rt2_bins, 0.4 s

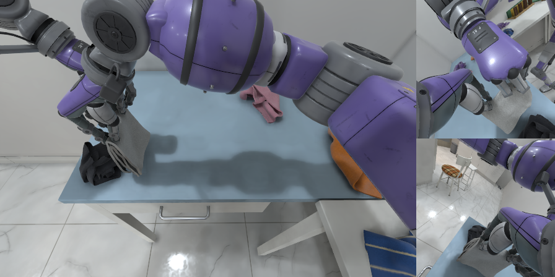R 394 200 992, 0 0 -100, 0 100 0, 2, tips 15 33 125, 21 50 125, 8 51 126, -12 48 122. L 480 200 993, 1 0 -100, 0 100 0, 1, tips 16 -36 125, 22 -52 126, 1 -51 125, -13 -47 122. Base. Head 0 52. Camera 175 0 1262, 62 0 -78, 0 -100 0

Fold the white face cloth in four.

0 128 129 118 128 128 128 255 128 128 128 128 128 128 128 128 128 128 128 128 127 130 117 128 128 128 255 128 128 128 128 128 128 128 128 128 128 128 128 128 128 128 128 128
